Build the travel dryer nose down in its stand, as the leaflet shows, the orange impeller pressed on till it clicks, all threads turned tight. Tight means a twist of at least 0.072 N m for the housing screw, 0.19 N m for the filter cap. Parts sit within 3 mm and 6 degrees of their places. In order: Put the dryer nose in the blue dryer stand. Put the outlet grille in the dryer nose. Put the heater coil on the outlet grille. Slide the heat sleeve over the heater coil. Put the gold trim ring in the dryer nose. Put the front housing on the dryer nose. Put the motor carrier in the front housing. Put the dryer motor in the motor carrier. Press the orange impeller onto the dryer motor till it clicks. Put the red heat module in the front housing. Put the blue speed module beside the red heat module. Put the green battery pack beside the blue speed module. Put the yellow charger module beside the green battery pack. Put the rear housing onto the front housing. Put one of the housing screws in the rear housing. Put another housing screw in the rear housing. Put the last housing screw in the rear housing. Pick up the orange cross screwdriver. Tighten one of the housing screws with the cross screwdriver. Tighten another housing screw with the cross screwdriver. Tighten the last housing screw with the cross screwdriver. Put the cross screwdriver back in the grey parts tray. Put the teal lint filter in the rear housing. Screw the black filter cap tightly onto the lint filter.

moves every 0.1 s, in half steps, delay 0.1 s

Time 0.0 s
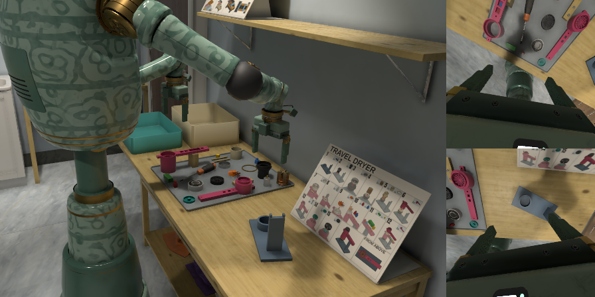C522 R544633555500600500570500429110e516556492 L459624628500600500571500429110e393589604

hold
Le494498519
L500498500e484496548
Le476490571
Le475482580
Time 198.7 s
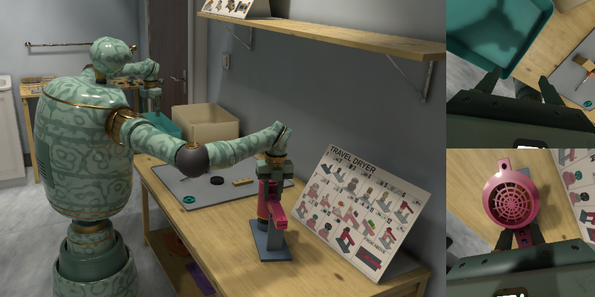C522 R546662537500600500600500509032e486612498 L421650716500600501574501433080e350606728

hold
R500500500
hold
hold
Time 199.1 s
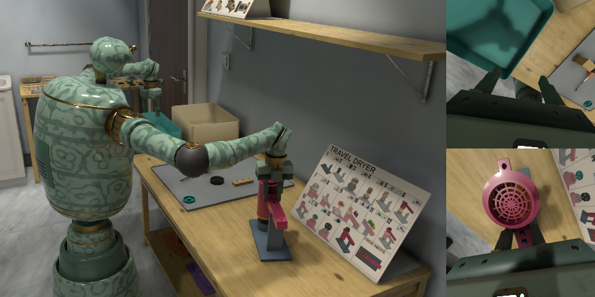C522 R546663537500600500600500510032e486612498 L421650716500600501574501433080e350606728

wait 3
R500500500500500500510
R500500500500500500509
hold
hold
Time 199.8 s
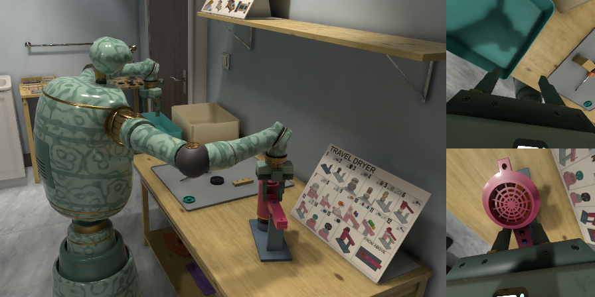C522 R547663537500600501600500510041e486612498 L421650716500600501574501433080e350606728

R498498499
R498490499
R498478499
R500468500
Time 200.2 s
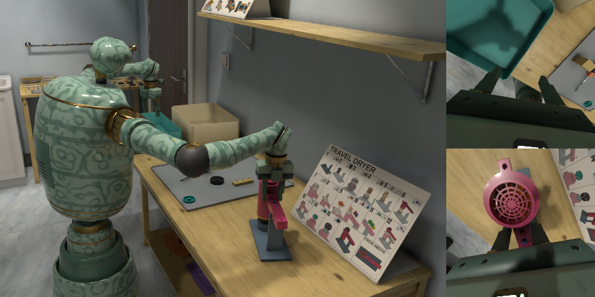C522 R546662537500600500600500510041e486612498 L421650716500600501574501433080e350606728

R500462500
R498456503
R499448511500502500500
R496444536500508500500
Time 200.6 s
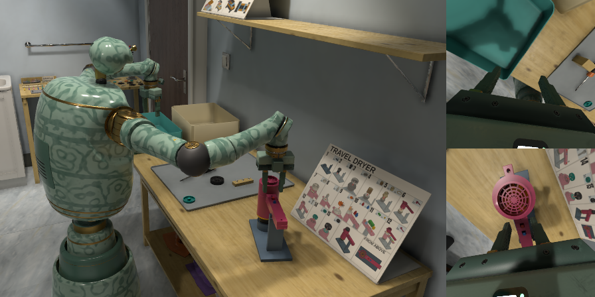C522 R546653537500600501600500509041e486611498 L421650716500600501574501433080e350606728

R493446565498516499478
R491466589497522501500
R490490600500526500500
R488512603502528501500
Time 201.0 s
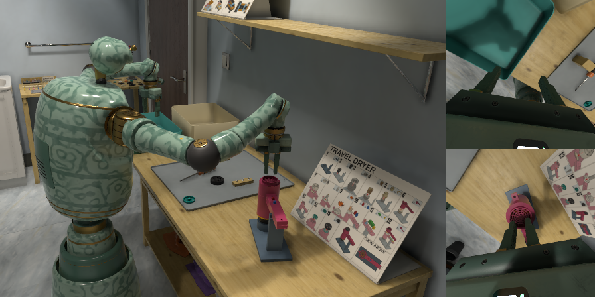C522 R545644552500600500600500497019e492611505 L421650716500600501574501433080e350606728

R488524603502528501500
R488532603500526500500
R488536599500526500500
R488540599500524500500
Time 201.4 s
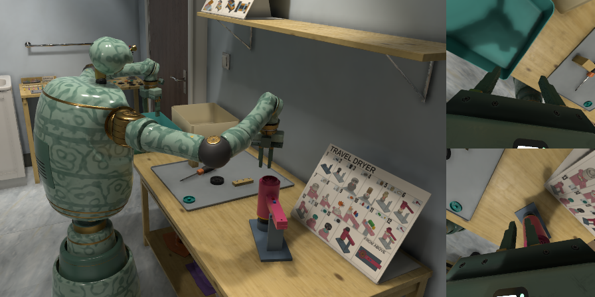C522 R542651576500600499597500475019e501614519 L421650716500600501574501433080e350606728

R489544597502524501500
R489546597503524499500
R488546594501524498500
R489548593501524498500
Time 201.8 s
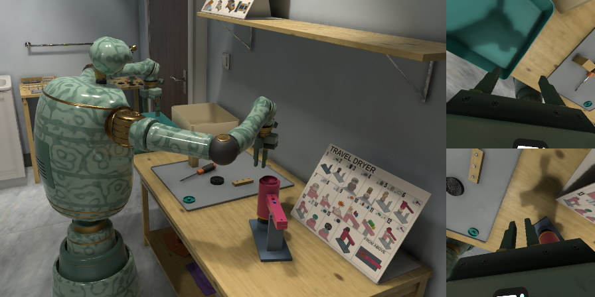C522 R541659594500600500592500461019e506617530 L421650716500600501574501433080e350606728

R489552593500524500500
R489554593502524501500
R490554591503524499500
R491558589501522498500
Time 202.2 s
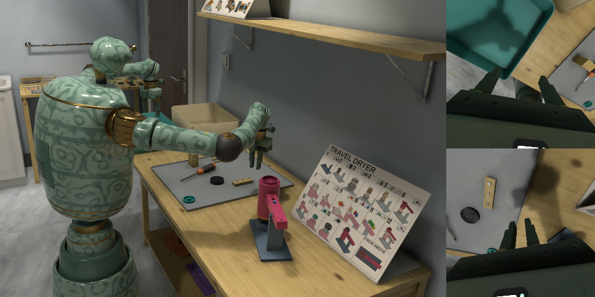C522 R538672616499600499582500443019e509623550 L421650716500600501574501433080e350606728

R491558589501522498500
R490560586501522498500
R491560577503520499500
R494552559503516499500
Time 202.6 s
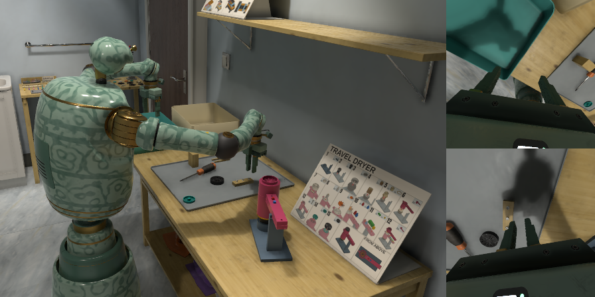C522 R536684634500600499573500431019e507629568 L421650716500600501574501433080e350606728

R496540539501510498500
R498522520
hold
hold
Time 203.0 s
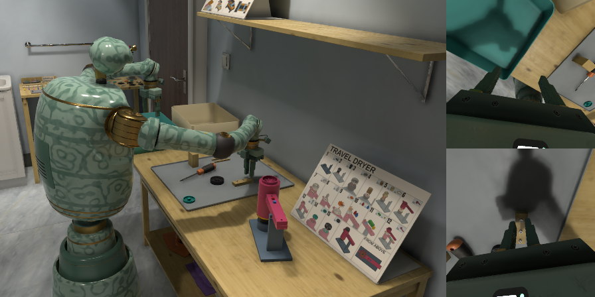C522 R536690639500600499569499428019e505631574 L421650716500600501574501433080e350606728

hold
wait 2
R501498498
hold
hold
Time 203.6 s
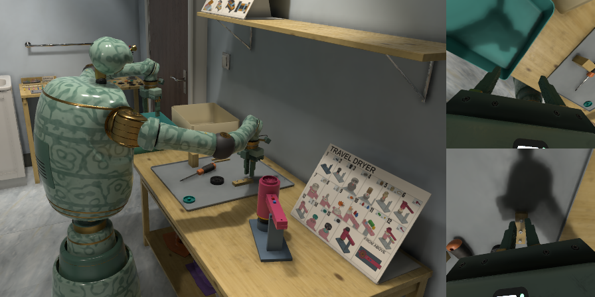C522 R536690639500600500569499428019e505631574 L421650716500600501574501433080e350606728

hold
R499508497
R499520497502500501500
R499524497
R500518500
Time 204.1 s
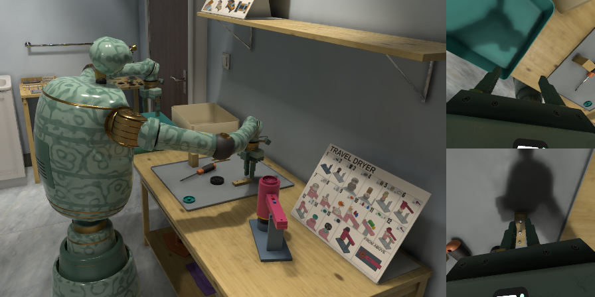C522 R536693639500600500569500428019e504633574 L421650716500600501574501433080e350606728

R500508500
hold
hold
R499500497500502500488
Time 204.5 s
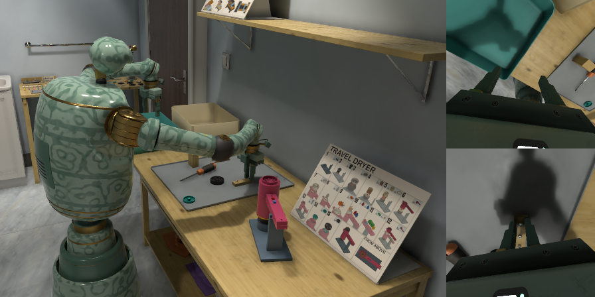C522 R536695639500600500569500428019e504634574 L421650716500600501574501433080e350606728

hold
hold
hold
R500494500500500500497
R500484500500500500504
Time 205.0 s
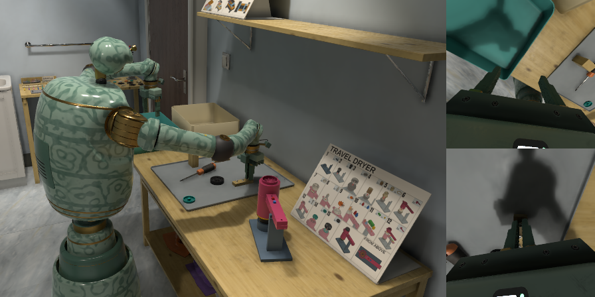C522 R536695638500600500569500428008e504634574 L421650716500600501574501433080e350606728

R500472500
R498462499
R498466499
hold
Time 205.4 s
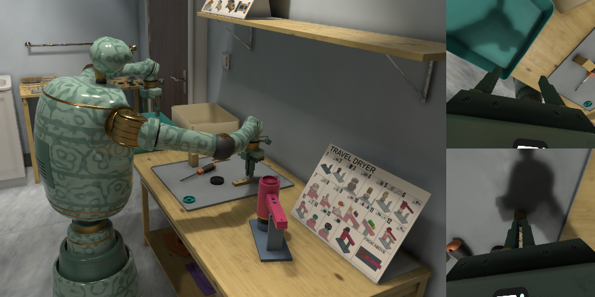C522 R536689639500600501569500427008e505630573 L421650716500600501574501433080e350606728

hold
hold
R500476496
R500450488
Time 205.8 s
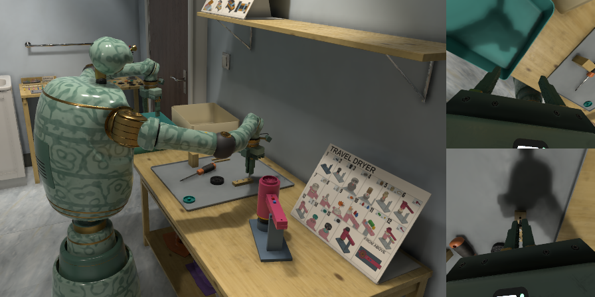C522 R536688638500600500569500427008e505630573 L421650716500600501574501433080e350606728

R502428471
R504420452499502502500
R507418430499504502500
R508424420499506502500
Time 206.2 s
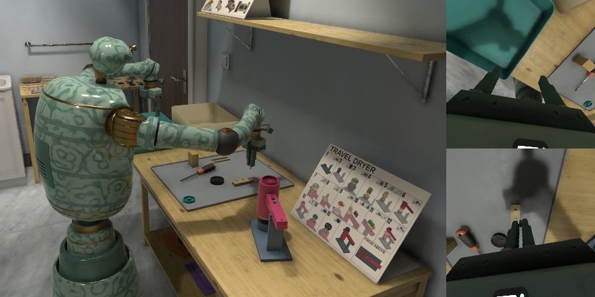C522 R537673631500600501568501427008e509622563 L421650716500600501574501433080e350606728

R509432411499506502500
R509440406499506502500
R508446401498506499500
R508450399498508499500
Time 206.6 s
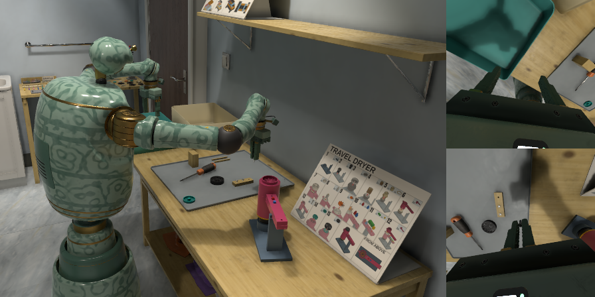C522 R539661616500600501566501424008e509616550 L421650716500600501574500433080e350606728

R510456396499508502500
R511460394499508502500
R511464394499506502500
R510466393499506502500
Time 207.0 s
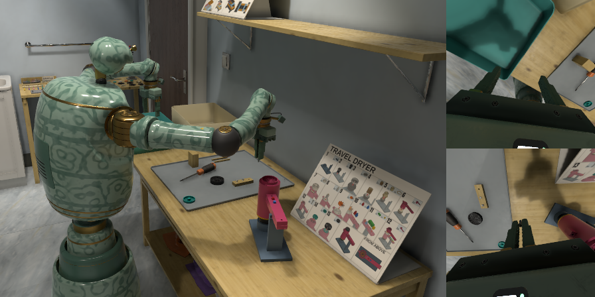C522 R541650592500600501561500421008e505611528 L421650716500600501574500433080e350606728

R510468393499508502500
R510472393498508499500
R511476391498508499500
R511478391500506500500
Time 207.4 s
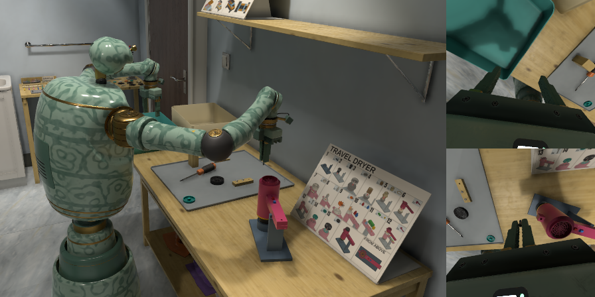C522 R543644570500600500557500418008e498609514 L421650716500600501574500433080e350606728

R511480391499508502500
R511484391499508502500
R511488391498508499500
R510492389498508499500
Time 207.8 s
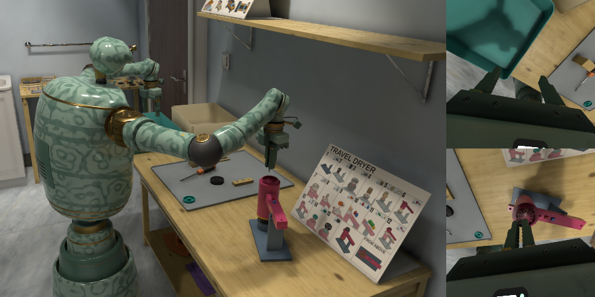C522 R545640547499600501552501415008e491609503 L421650716500600501574501433080e350606728

R509496390498506499500
R511502391500506500500
R511510391500508500500
R511520391498508499500
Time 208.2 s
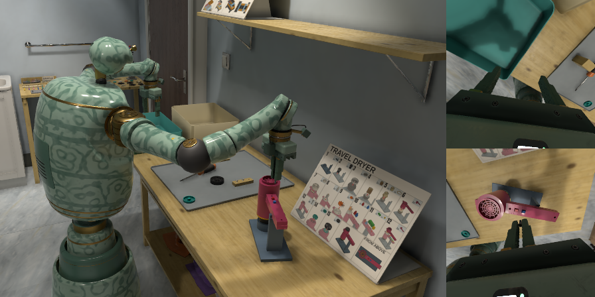C522 R547640527500600501549501413008e486609498 L421650716500600501574501433080e350606728

R509536402498506499500
R509548415498506499500
R506552444
R502546471
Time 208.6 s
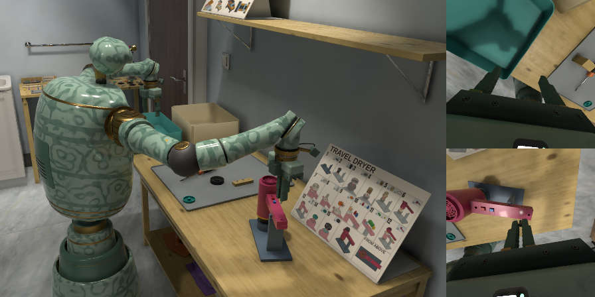C522 R549648505500600500544501410008e480610493 L421650716500600501574501433080e350606728

R500528491
hold
hold
hold
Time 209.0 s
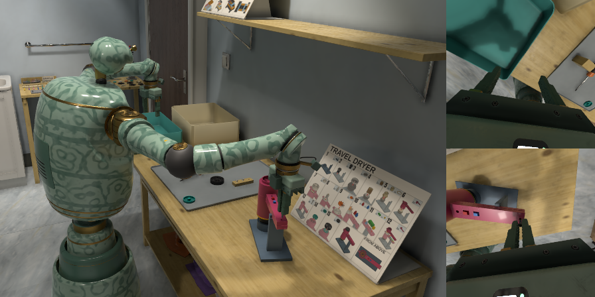C522 R550653503500600500544500410008e479610492 L421650716500600501574501433080e350606728

hold
hold
R499500502
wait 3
R497500501
R497504498
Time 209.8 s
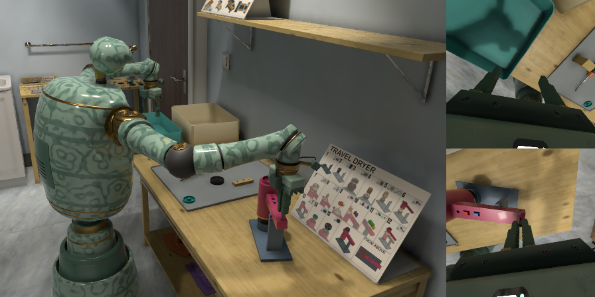C522 R550653503500600500544500410008e479610492 L421650716500600501574501433080e350606728

R497510498
R498512499
R500512500
R500510500
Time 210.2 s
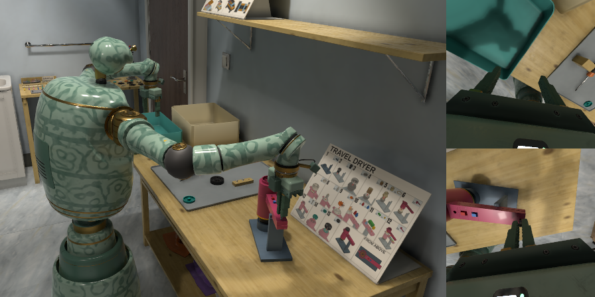C522 R549656503500600500544500410008e479610492 L421650716500600501574501433080e350606728

R498510499
R498510499
R498510499
R500510500
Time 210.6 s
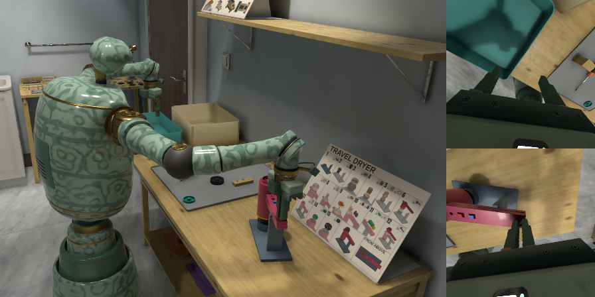C522 R549658503500600500544500410008e478610492 L421650716500600501574501433080e350606728

R500506500
hold
hold
R497500501500500500511
hold
